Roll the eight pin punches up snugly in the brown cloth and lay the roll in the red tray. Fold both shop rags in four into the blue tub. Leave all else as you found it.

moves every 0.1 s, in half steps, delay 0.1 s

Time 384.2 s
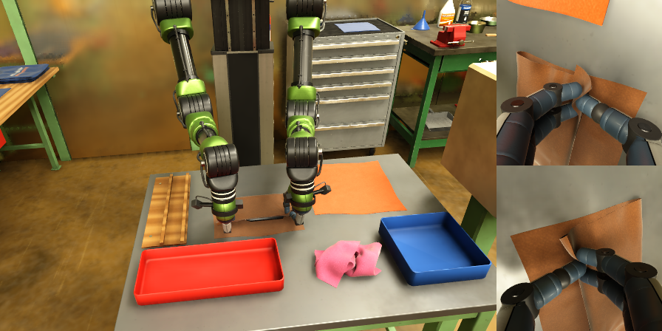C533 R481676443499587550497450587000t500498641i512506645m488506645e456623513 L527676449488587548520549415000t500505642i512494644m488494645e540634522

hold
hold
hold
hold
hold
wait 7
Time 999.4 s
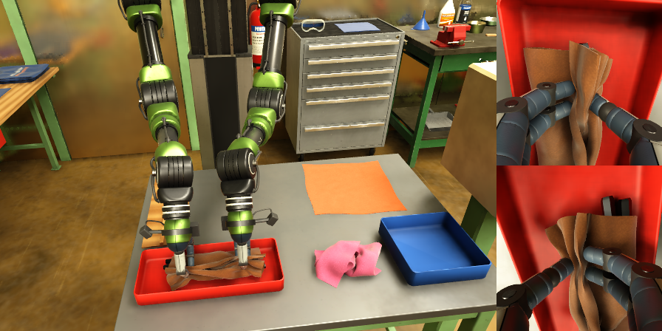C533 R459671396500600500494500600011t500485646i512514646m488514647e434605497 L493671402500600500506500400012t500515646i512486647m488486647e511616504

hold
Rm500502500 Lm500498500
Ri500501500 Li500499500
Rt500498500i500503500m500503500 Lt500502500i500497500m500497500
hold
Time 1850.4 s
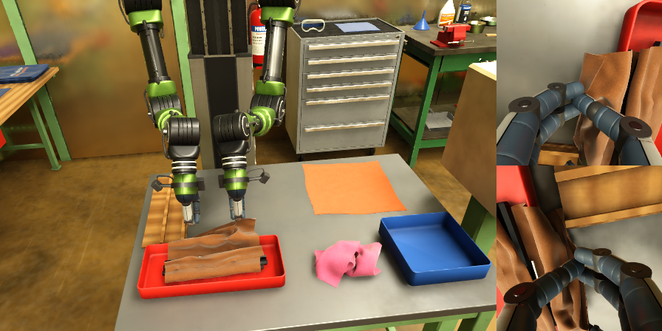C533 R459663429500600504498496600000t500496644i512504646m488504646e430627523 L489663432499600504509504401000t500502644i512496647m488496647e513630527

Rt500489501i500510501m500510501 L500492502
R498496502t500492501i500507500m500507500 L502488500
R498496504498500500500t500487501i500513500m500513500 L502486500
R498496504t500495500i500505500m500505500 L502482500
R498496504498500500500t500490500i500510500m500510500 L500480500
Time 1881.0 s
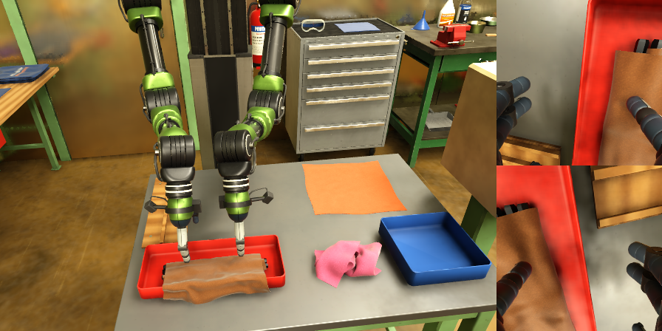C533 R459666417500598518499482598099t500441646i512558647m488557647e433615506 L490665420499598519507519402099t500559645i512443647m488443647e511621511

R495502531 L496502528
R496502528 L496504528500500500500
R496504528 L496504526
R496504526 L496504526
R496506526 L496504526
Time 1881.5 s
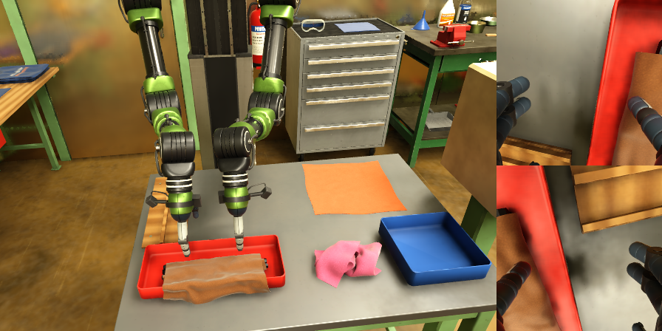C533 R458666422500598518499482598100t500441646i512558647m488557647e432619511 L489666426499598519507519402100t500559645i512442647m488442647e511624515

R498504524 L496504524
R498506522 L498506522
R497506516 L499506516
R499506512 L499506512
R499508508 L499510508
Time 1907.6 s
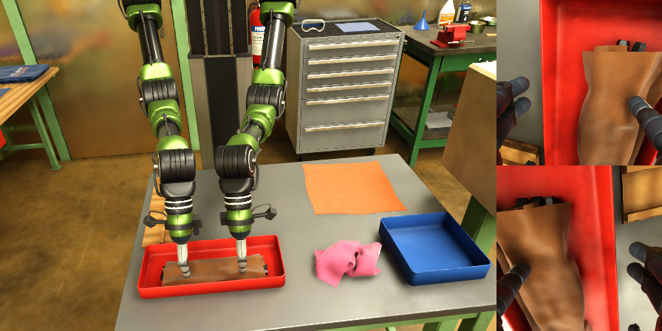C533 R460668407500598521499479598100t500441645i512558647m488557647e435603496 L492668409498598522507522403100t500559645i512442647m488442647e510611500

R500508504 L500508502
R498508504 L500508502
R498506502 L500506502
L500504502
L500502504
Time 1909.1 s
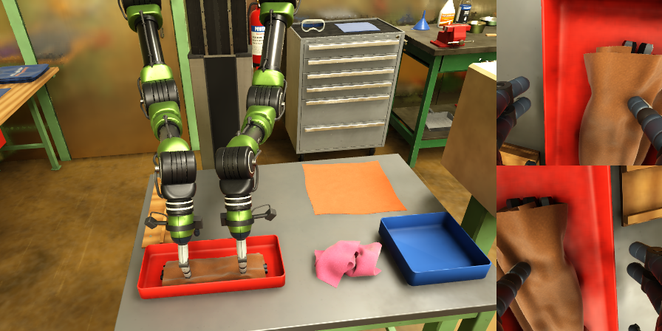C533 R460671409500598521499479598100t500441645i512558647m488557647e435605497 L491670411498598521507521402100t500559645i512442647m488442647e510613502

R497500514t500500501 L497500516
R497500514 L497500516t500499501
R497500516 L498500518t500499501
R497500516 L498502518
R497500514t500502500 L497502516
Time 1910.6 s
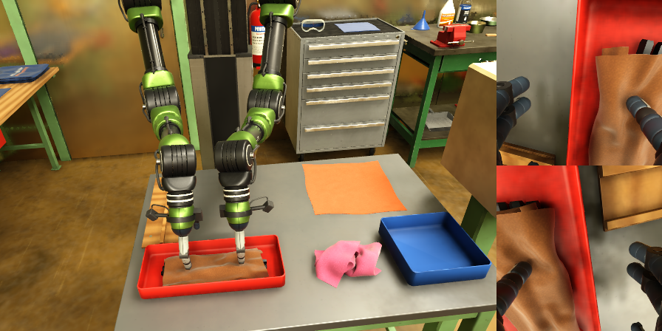C533 R459670415500598520499480598099t500442646i512558647m488557647e433612504 L490671419498598521507521402099t500558646i512442647m488442647e511619508

R497500512 L499500514
R497500514t500499500 L497500516
R497500514 L497500516
R499500514 L497502516
R499500514t500500499 L497502516t500499500
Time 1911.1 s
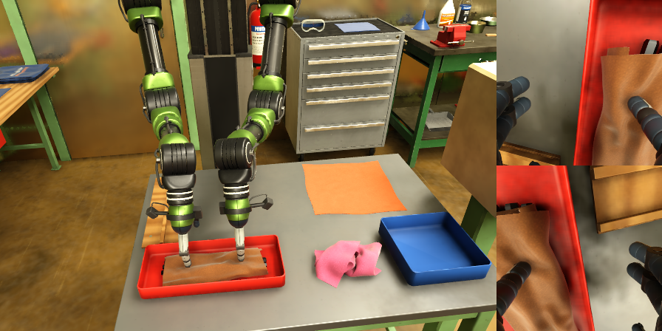C533 R458670417500598521499479598100t500441646i512558647m488557647e433614506 L490670421498598521507521402100t500560646i512442647m488442647e511621510

R497500514 L497502516
R497500514 L497502516
R497500512 L499502516
R499500512 L499502514
R499500510t500500501 L499502514
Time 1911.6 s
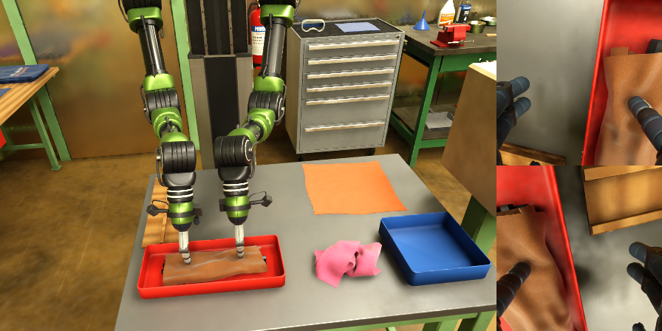C533 R458671420500598521499479598100t500441645i512558647m488557647e432616508 L490670424498598520507520402100t500560645i512442647m488442647e511622513

R499500510 L499502512
R499500510 L499502512
L499502510t500499500
R499502508 L499502508
L499502506
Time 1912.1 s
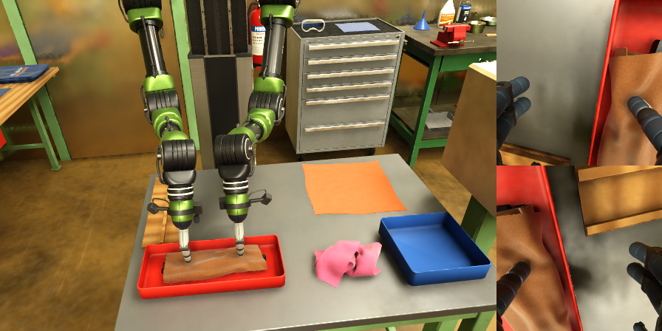C533 R458670421500598521499479598100t500440645i512558647m488557647e432617509 L490670425498598521507521402100t500559645i512442647m488442647e511623514

R499502506 L499500506
Rt500501501
hold
Rt500501500
Rt500501500 Lt500499501
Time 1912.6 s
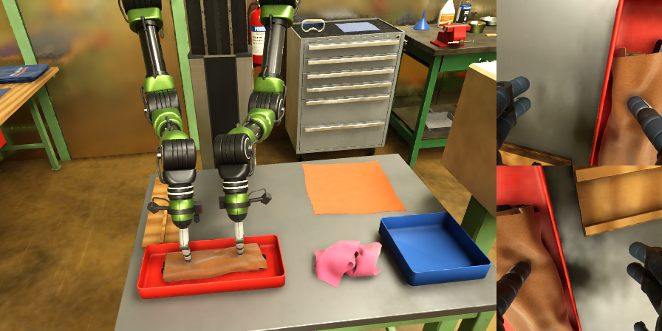C533 R458670422500598520499480598100t500441646i512558647m488557647e432618510 L489670426498598521507521402100t500559645i512442647m488442647e511624515

hold
hold
hold
hold
hold
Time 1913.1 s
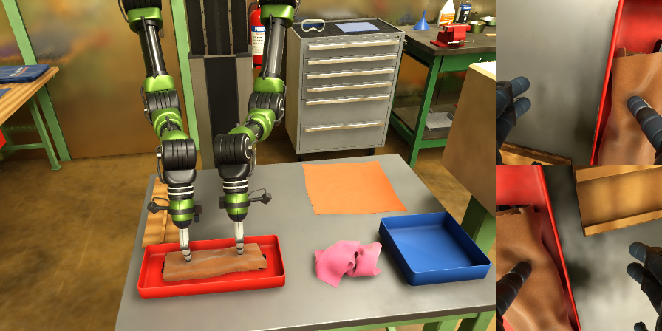C533 R458670422500598520499480598099t500441646i512558647m488557647e432618510 L489670426498598521507521402100t500559646i512442647m488442647e511624515

hold
hold
hold
R498500502t500499500
hold
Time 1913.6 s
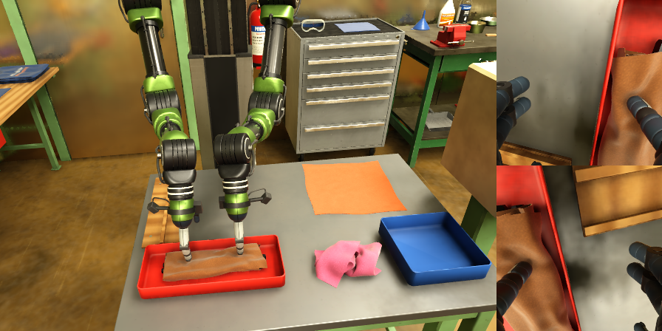C533 R458670422500598520499480598098t500442646i512558647m488557647e432618510 L489670426498598521507521402100t500559646i512442647m488442647e511624515

Rt500499499
Lt500500499
Rt500498499
hold
hold
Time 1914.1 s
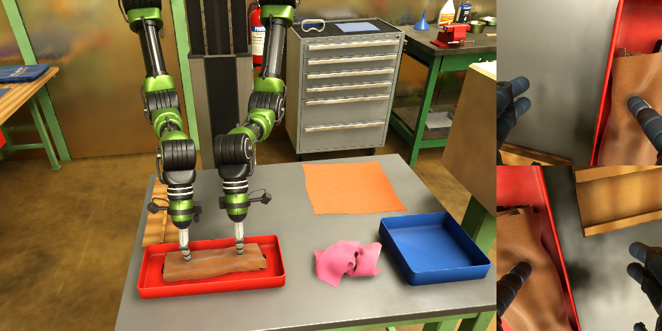C533 R458671422500598521499479598099t500441645i512558647m488557647e432618510 L489670426498598521507521402100t500559645i512442647m488442647e511624515

hold
Lt500500501
hold
Rt500499501
hold
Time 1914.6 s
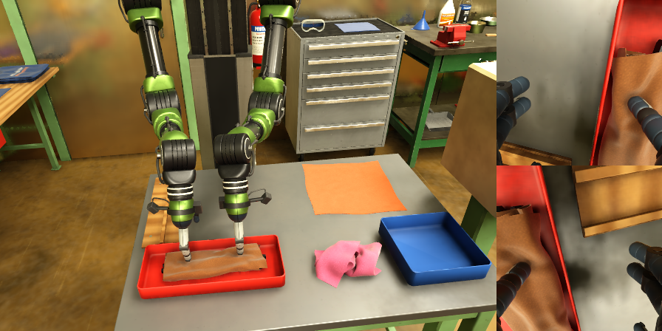C533 R458670422500598521499479598100t500441645i512558647m488557647e432618510 L489670426498598521507521402100t500560645i512442647m488442647e511624515

Lt500499500
R498502504 L498502504
R499502508 L499502506
R499502510 L499502510
R499500512 L499500512
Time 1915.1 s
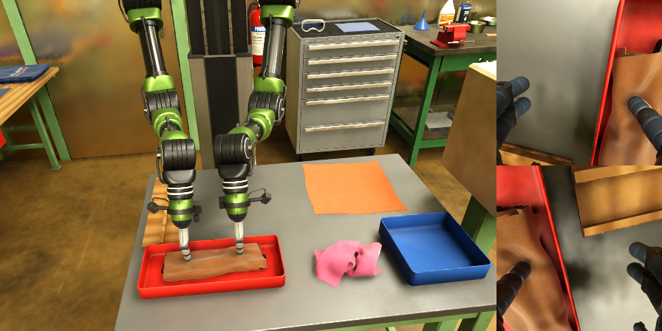C533 R458670422500598521499479598100t500440646i512558647m488557647e432618510 L489670426498598521507521402100t500559645i512442647m488442647e511624515

R499500512 L499500514
R497500514 L497500514
R497500514t500501500 L497502512
L499502510t500498501
R499500508 L499502508
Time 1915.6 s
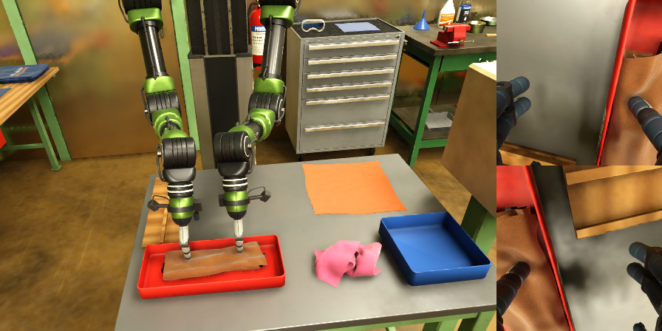C533 R458670424500598521499479598100t500440646i512558647m488557647e431619512 L489670428498598520507521402100t500560645i512442647m488442647e511625517

R499498506 L499500506
R498494504t500501500 L498496504
R500488502 L500490504
R500482500 L500484502
R500474500 L500476502
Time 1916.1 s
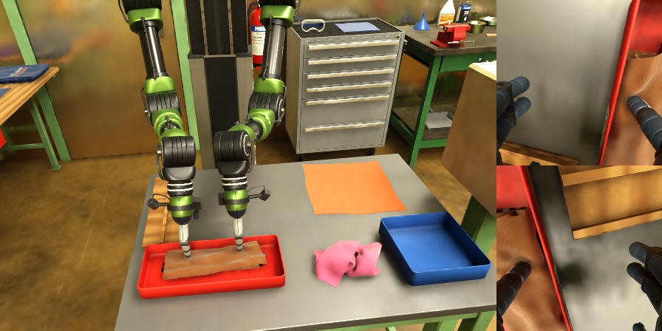C533 R457670425500598521499479598099t500441646i512558647m488557647e431620513 L489670429498598521507521403099t500558646i512442647m488442647e511625517

R500472502 L500472502t500501500
R500468504 L500466504
R499464506 L500464504t500501499
R499458508 L499458508
R499452512 L499452510
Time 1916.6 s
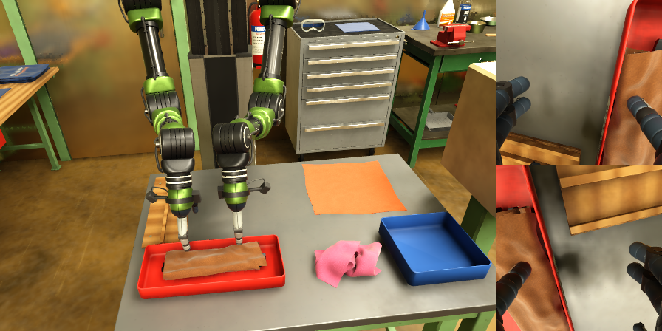C533 R457664425500598521499479598099t500441646i512558647m488557647e431619512 L489664429498598521507521403100t500559646i512442647m488442647e511625516

R499448514 L497446514
R497446516 L497446516
R498448518 L497448516
R497452516 L497452516
R499462514 L499462512
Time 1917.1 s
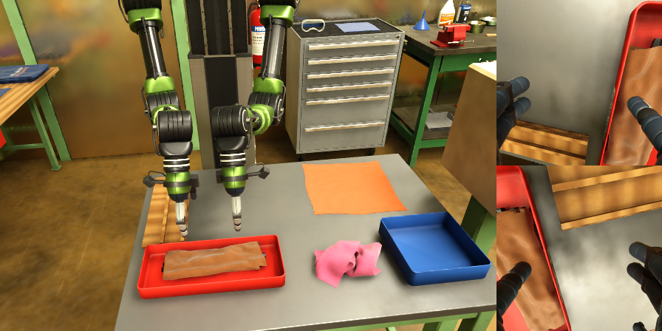C533 R457654428500598521499479598099t500441646i512558647m488557647e431620513 L489654432498598521507521403100t500559645i512442647m488442647e511624516

R499472510 L499472510
R499482508 L501482508
hold
hold
hold
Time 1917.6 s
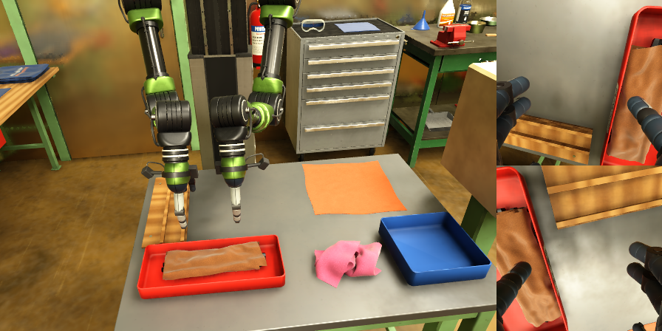C533 R457650429500598521499479598099t500441646i512558647m488557647e432620513 L489650433498598521507521403100t500559645i512442647m488442647e510624516

hold
B499502500
R500498502 B495510500
B490522500
B484535500
B479546500
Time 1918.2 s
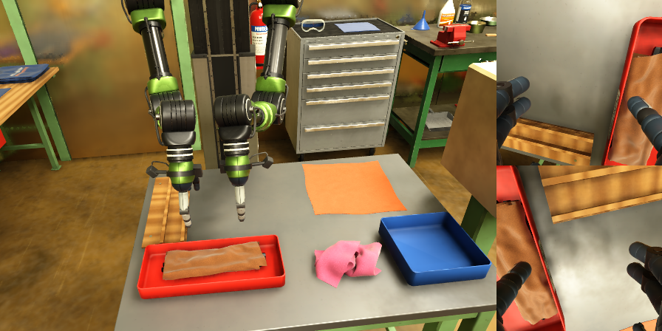C533 R461650431501598521499479598099t500441646i512558647m488557647e436620514 L493650435499598522507522403100t500559645i512442647m488442647e514624518

L510498505 B475554500
B474558500
B473558500
B474556499
B476551499
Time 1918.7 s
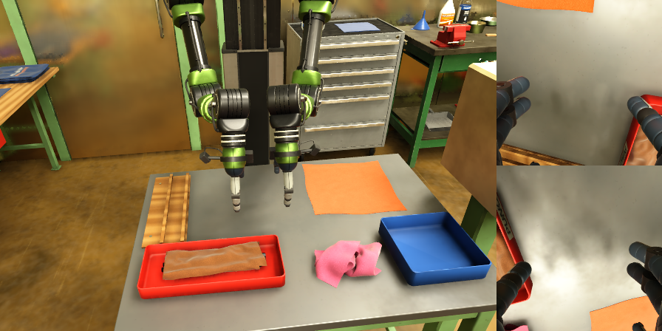C533 R492649444500598521499479598099t500441646i512558647m488557647e463620526 L524650448498598521507521403100t500559645i512442647m488442647e542624529

B480544500
B484534500
B490522500
B496510500
B499509500
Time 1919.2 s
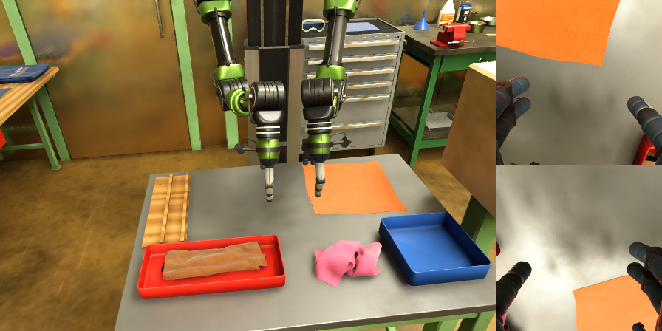C533 R511649453500598521499479598099t500441646i512558647m488557647e484619535 L542649456498598521507521403100t500559645i512442647m488442647e563624538

B500519500
B500533500
B500546500
B500555500
B500561500
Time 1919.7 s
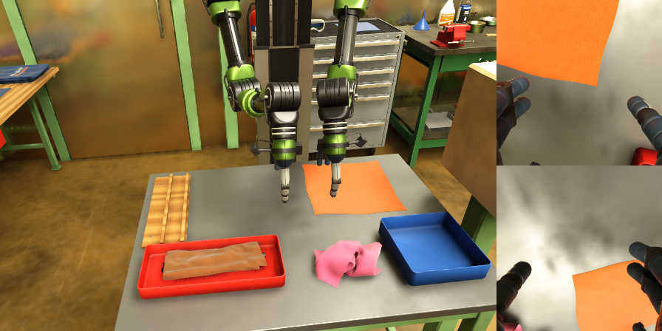C533 R524650452501598521499479598099t500441646i512558647m488557647e497619535 L556650456499598521507521403100t500559645i512442647m488442647e575624538

B500561500
B500557499
B500550499
B500540500
B500527500
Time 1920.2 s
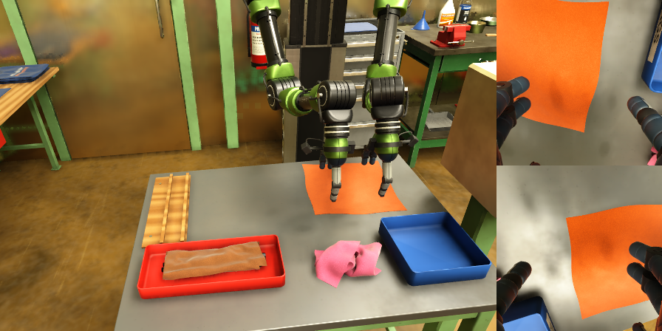C533 R554650451500598521499479598099t500441646i512558647m488557647e526620535 L586650455498598521507522403100t500559645i512442647m488442647e605624538

B500513500
hold
hold
hold
hold
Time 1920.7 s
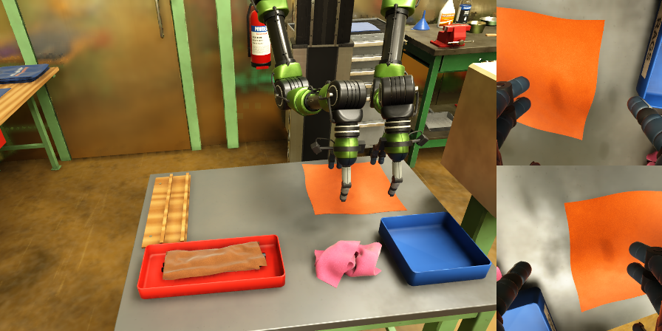C533 R558650451500598521499479598099t500441646i512558647m488557647e534620535 L590649455499598521507521403100t500559645i512442647m488442647e612624537

hold
hold
hold
hold
hold
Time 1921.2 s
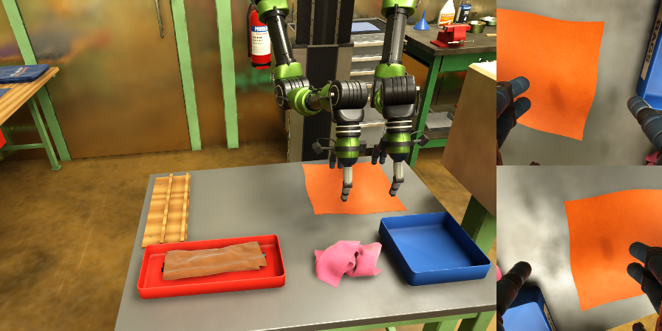C533 R559650451500598521499479598099t500441646i512558647m488557647e534620535 L591650455498598521507521403100t500559645i512442647m488442647e612624538

R498496502 L498496502
R500484502e500484498 L500484502e500484496
R500466502e500466498 L500466502e500466498
R500446502e500448496 L500446502e500448496
R500434504e501440494 L500434504e499440494
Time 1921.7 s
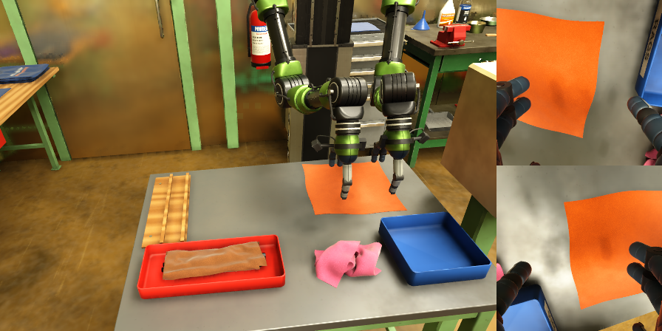C533 R559647451500598521499479598099t500441646i512558647m488557647e534618535 L590647455498598521507521403100t500559645i512442647m488442647e612622537

R500432504e501438494 L500432504e499440494
R500434502e501440494 L500434502e499440494
R500440502e500440496 L500440502e500442496
R500450502e500442498 L500450502e500442498
R500464502e498452500 L500466502e500452502
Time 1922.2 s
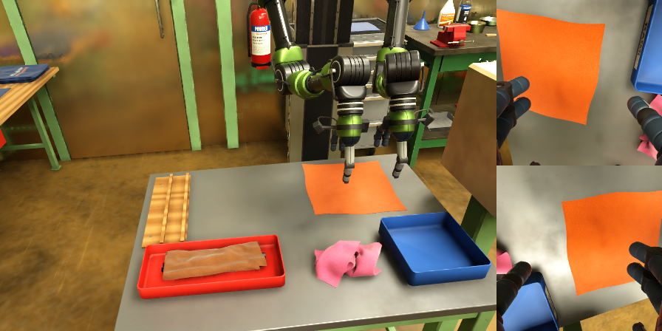C533 R559634451500598521499479598099t500441646i512558647m488557647e534607534 L590634455498598521507521403100t500559645i512442647m488442647e612611537

hold
hold
hold
hold
R497504508498500500500t500504500i500496500m500497500 L503502508498500500500t500496500i500504500m500504500
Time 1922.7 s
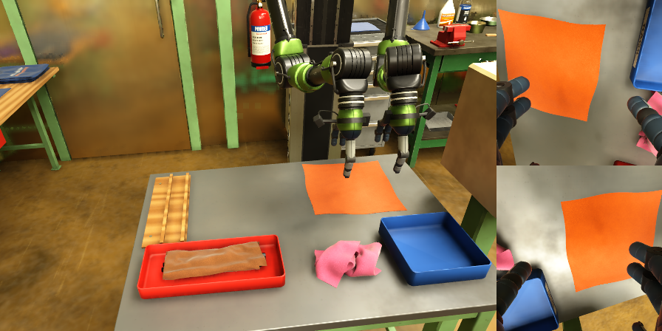C533 R559631451500598521499479598099t500441646i512558647m488557647e534601535 L590631455499598521507522403100t500559645i512442647m488442647e612605538

R495510516494500501500t500505500i500497500 L505508516494502501500t500493501i500504501
R493522531492500501500t500502500m500498500 L509520529492502499500t500496500i500503500m500503500
R490534545492498501500t500505500i500492500m500492500 L514532541492502499500t500495500i500505500m500505500
R485546558492498499500i500490500m500491500 L519546553492502499500t500496500m500505500
R482556568492498499500t500508500i500489500 L521556560492502501500t500492500i500508500m500508500
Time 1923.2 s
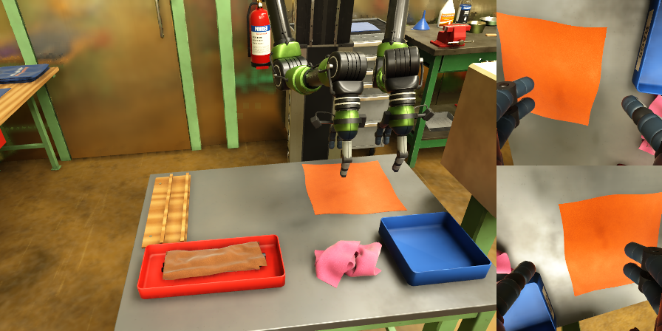C533 R558635455500598517499483598087t500447646i512551647m488551647e532604540 L592635459499598518506518402088t500552645i512448647m488448647e614608543

R480566574492500499500t500510500i500495500m500496500 L524564566492502501500t500495500i500510500m500505500
R481572578492500501500i500495500m500492500 L526570572492502501500t500492500i500508500m500508500
R481576580492500501500i500495500m500495500 L527574574492502499500t500495500m500510500
R479576580492500501500t500508500i500492500m500493500 L527576574492504499500t500492500i500508500
R481574576492500501500t500505500i500495500 L524574570490504499500t500495500i500505500
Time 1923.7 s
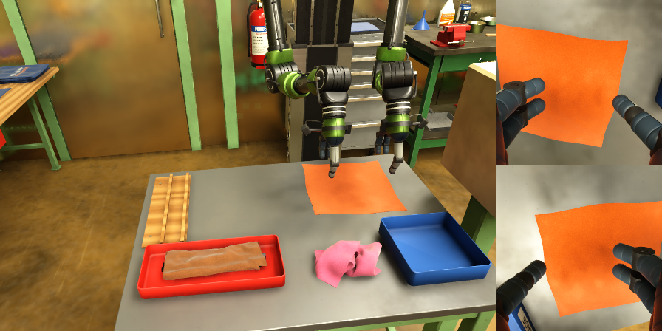C533 R554648470500599512498488599067t500457646i512541647m488542647e527614557 L597648472499599512505512401067t500543646i512458647m488459647e619616560

R482572570492500501500t500508500i500492500m500492500 L522572564t500492500i500508500m500508500
R487566559492498501500i500495500m500490500 L517566555492502499500t500495500i500505500m500505500
R490560549492498501500t500505500i500495500m500495500 L514560545492502501500t500495500i500505500m500505500
R493554537t500505500i500495500m500495500 L509554535t500495500i500505500m500505500
R494548529t500507499i500494499m500495499 L506548528t500496499i500503499m500503499
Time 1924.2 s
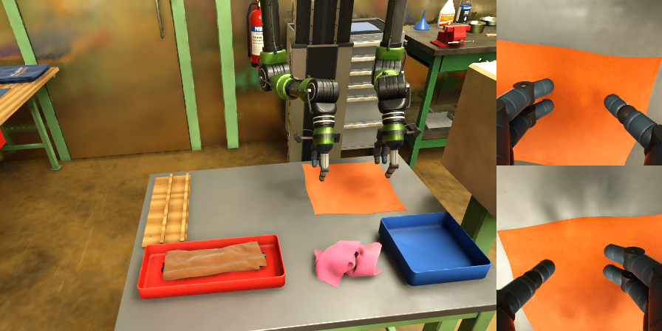C533 R551662482500600506498494600048t500467646i512533647m488532647e522619575 L601662483500600506503506400050t500534646i512467647m488467647e624619578

R496544522t500502500i500497500m500497500 L504544522t500488497i500509498m500509498
R498542518i500499500m500499500 L504540520t500496499i500503499m500503499
R499538516 L502538518t500490498i500508499m500508499
R499536516 L501536516t500505501i500498501m500497501
R499530512 L501532512
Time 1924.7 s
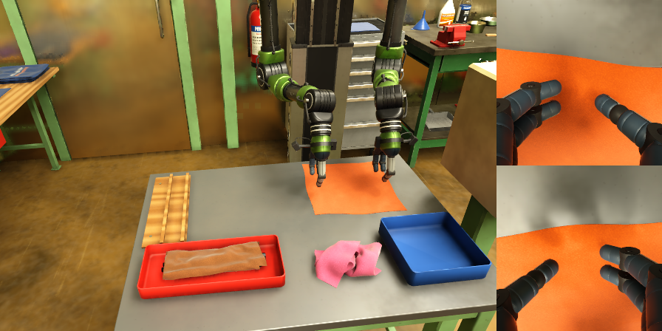C533 R550671486499600506498494600042t500470646i512529647m488529647e520619580 L601671487499600506502506400031t500523643i512475645m488475645e626620584

R499526508 L501526508t500507502m500496501
R499522506 L501522506
R498518504 L500518504
R500516502 L500514502
R500512502 L500512502
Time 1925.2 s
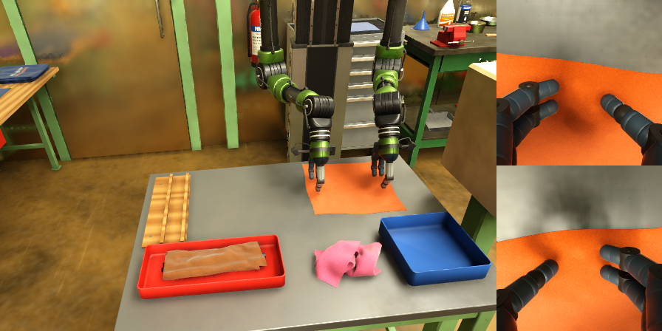C533 R550676487500600506498494600042t500470646i512529647m488529647e519620582 L602676488500600506502506400042t500531646i512472646m488471646e627620585

R500510502 L500510502
hold
hold
hold
R500504502496500498500 L500502502496500498500
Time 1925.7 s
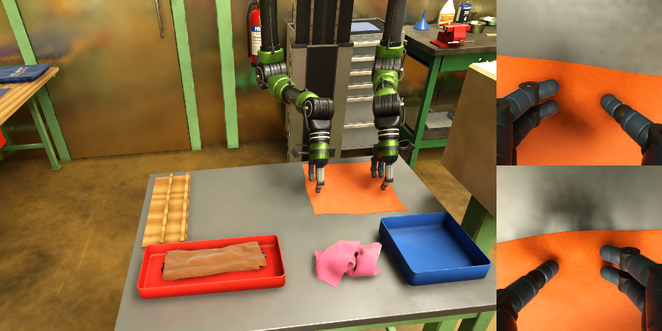C533 R550677487500600505498495600041t500470645i512529647m488529647e519619582 L602677488500600505502505400042t500530646i512472646m488471646e627620585

R500504504494500499500t500501500i500499500m500499500 L500502502492500499500t500499500
R500504504494500499500t500504499i500497499m500497499 Lt500495499i500503500m500503500
R500502504496500500500t500501500i500499500m500499500 Lt500499500i500500501m500500501
Lt500494498i500505499m500504499
Rt500498501 Lt500501501i500499500m500500501
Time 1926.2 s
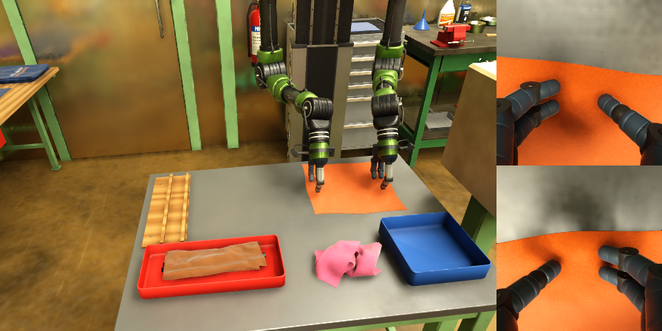C533 R550678487500600502498498600037t500473645i512527646m488527646e518620584 L602678488500600502502502400038t500528645i512473647m488472647e627620587

Lt500502501i500499500m500499500
Rt500499501 Lt500502501i500500501m500500501
Rt500506499i500495499m500495499 Li500501500m500501500
Rt500512497i500491498m500490498
Rt500499500i500499500m500499500
Rt500498501i500501501m500501501 Lm500501500
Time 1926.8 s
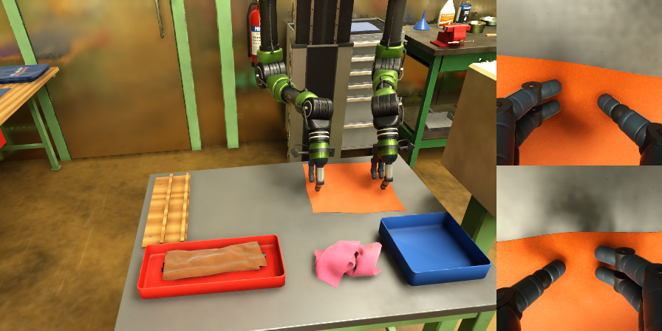C533 R550678487500600502498498600025t500479644i512522645m488522645e518620584 L602678488500600502502502400037t500527645i512474647m488474647e627620587

Rt500495502 Lt500495499i500504499m500505499
Rm500502501 Lt500498500i500501500m500502500
Rt500502500i500498500m500498500 Lt500494499i500504500m500505499
Rt500508497i500494498m500493498 Lt500499500i500501500m500501500
Rt500513496i500490497m500489497 Lt500494499i500505499m500506499
